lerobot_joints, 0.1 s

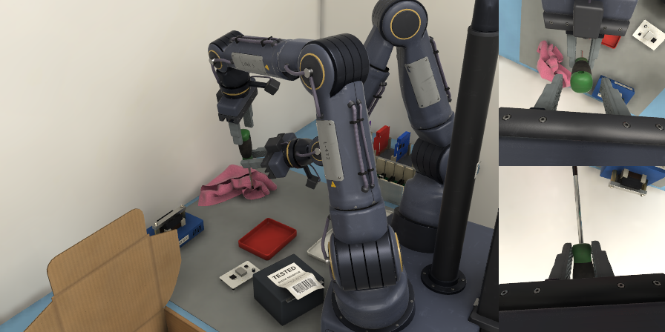R joints -55 35 -20 132 -136 52 141, 478 -29 235, 93 7 -35, -17 95 -26, 26. L joints -57 34 -42 81 16 71 26, 473 -4 325, 9 -25 -96, -17 95 -26, 52. Torso joints 579. Base. Camera -246 932 939, 52 -68 -52, -81 -58 -5
{"right_j1.pos": -55.1, "right_j2.pos": 35.2, "right_j3.pos": -20.1, "right_j4.pos": 132.5, "right_j5.pos": -136.1, "right_j6.pos": 51.6, "right_j7.pos": 141.3, "right_grip.pos": 24, "left_j1.pos": -57.5, "left_j2.pos": 33.8, "left_j3.pos": -42.0, "left_j4.pos": 80.7, "left_j5.pos": 15.8, "left_j6.pos": 70.8, "left_j7.pos": 25.8, "left_grip.pos": 47, "t1.pos": 579.0, "forward.pos": 0.0, "left.pos": 0.0, "turn_left.pos": 0.0}

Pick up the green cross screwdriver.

{"right_j1.pos": -55.1, "right_j2.pos": 35.2, "right_j3.pos": -20.1, "right_j4.pos": 132.5, "right_j5.pos": -136.1, "right_j6.pos": 51.6, "right_j7.pos": 141.4, "right_grip.pos": 0, "left_j1.pos": -56.2, "left_j2.pos": 36.2, "left_j3.pos": -40.5, "left_j4.pos": 83.9, "left_j5.pos": 17.1, "left_j6.pos": 65.2, "left_j7.pos": 24.6, "left_grip.pos": 47, "t1.pos": 579.1, "forward.pos": 0.2, "left.pos": 0.2, "turn_left.pos": 0.0}
